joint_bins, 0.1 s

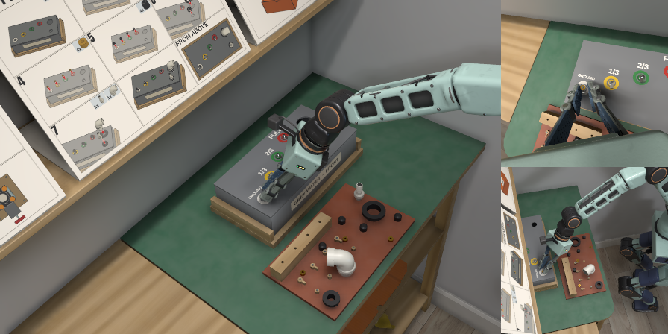R joints -12 30 17 91 7 31 -30, 606 325 920, 35 39 -85, 76 -65 1, 17. Torso joints 229. Base. Camera -160 704 1871, 64 -28 -71, -49 -87 -10

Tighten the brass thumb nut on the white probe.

135 132 135 123 130 134 113 32 128 128 128 128
